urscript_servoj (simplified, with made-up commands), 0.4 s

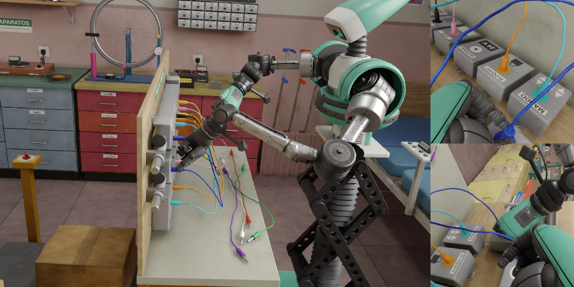R joints 83 25 -83 108 49 -56 -8, 483 100 1137, 65 -5 -76, 7 100 0, 16, tips 15 25 124, 15 69 125, 6 43 74, -10 40 66, -22 39 59. L joints 42 46 -33 95 56 -70 -87, 590 283 1050, 69 36 -63, -1 87 48, 1, tips 13 -36 124, 16 -58 126, 7 -45 64, -10 -43 57, -22 -42 51. Torso joints 375. Base. Camera 561 1454 1590, -6 -93 -36, -100 4 6
right: servoj([1.4513, 0.4293, -1.4453, 1.8791, 0.8474, -0.9699, -0.1378])
right: rq_move(213)
right: set_thumb([0.015, 0.025, 0.124])
right: set_index([0.015, 0.069, 0.125])
right: set_middle([0.006, 0.043, 0.074])
right: set_ring([-0.010, 0.040, 0.066])
right: set_little([-0.022, 0.039, 0.059])
left: servoj([0.7305, 0.8059, -0.5791, 1.6494, 0.9759, -1.2142, -1.5186])
left: rq_move(253)
left: set_thumb([0.013, -0.036, 0.124])
left: set_index([0.016, -0.058, 0.126])
left: set_middle([0.007, -0.045, 0.064])
left: set_ring([-0.010, -0.043, 0.057])
left: set_little([-0.022, -0.042, 0.051])
set_torso([0.375])
set_base([0.000, 0.000, 0.0000])

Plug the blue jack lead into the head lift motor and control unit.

right: servoj([1.4273, 0.4732, -1.4502, 1.9475, 0.7770, -1.0020, -0.0642])
right: set_middle([0.006, 0.043, 0.075])
right: set_little([-0.021, 0.039, 0.060])
left: servoj([0.7246, 0.8256, -0.5840, 1.7183, 0.9444, -1.2612, -1.4436])
left: rq_move(205)
left: set_thumb([0.015, -0.023, 0.125])
left: set_index([0.016, -0.069, 0.125])
left: set_middle([0.006, -0.044, 0.074])
left: set_ring([-0.010, -0.041, 0.063])
left: set_little([-0.021, -0.040, 0.059])
set_base([0.001, 0.000, -0.0007])
